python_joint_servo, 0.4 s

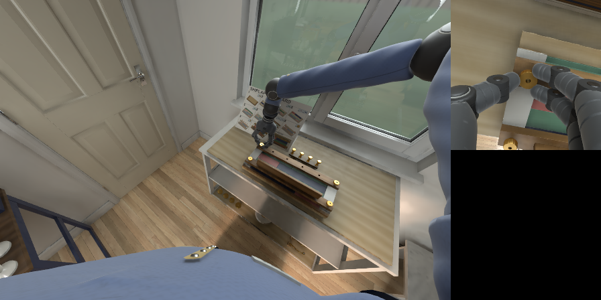R joints 103 18 -125 93 -58 10 -91, 798 -57 833, 0 1 -100, -25 -97 -1, 14, tips 0 -19 176, 15 17 179, -15 17 178. Torso joints 703. Base. Camera 133 14 1515, 63 15 -76, 23 -97 0
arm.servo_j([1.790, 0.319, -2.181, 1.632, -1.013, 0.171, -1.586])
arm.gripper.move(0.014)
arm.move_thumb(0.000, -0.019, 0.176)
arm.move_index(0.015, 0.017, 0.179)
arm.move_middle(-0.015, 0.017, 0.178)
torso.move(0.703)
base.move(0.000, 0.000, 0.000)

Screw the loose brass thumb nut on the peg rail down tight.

arm.servo_j([1.715, 0.357, -2.056, 1.605, -1.129, 0.117, -0.807])
arm.gripper.move(0.000)
arm.move_thumb(0.000, -0.008, 0.171)
arm.move_index(0.015, 0.008, 0.175)
arm.move_middle(-0.015, 0.011, 0.175)
torso.move(0.704)
